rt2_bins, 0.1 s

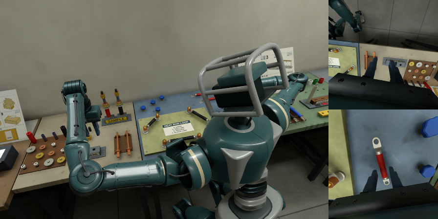R 303 -296 34, 0 0 -100, -1 -100 0, 33. L 371 449 267, 0 -1 -100, 43 90 -1, 33. Base. Camera -287 474 822, 69 -38 -62, -52 -85 -6

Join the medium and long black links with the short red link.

0 128 128 127 128 128 128 179 128 128 128 128 128 128 179 128 128 128
